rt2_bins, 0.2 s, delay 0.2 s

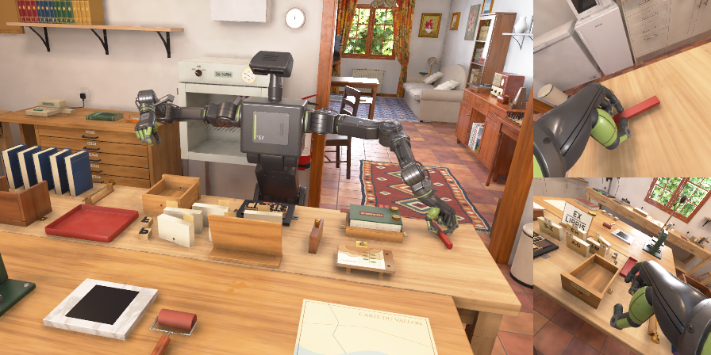R 415 -394 194, 13 31 -94, 97 14 18, 30, tips 16 16 107, 16 78 108, 6 43 75, -10 40 66, -21 39 59. L 517 676 10, 29 4 -96, 14 -99 1, 5, tips 18 -32 107, 18 -59 109, 6 -45 63, -10 -42 56, -22 -42 51. Base. Camera 1781 324 643, -92 -18 -36, -21 98 3

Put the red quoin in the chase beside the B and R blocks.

0 128 128 128 128 128 128 176 128 128 128 128 128 128 128 128 128 128 128 128 128 128 128 127 117 145 132 129 123 255 128 128 128 128 128 128 128 128 128 128 128 128 128 128 128 128 128 128
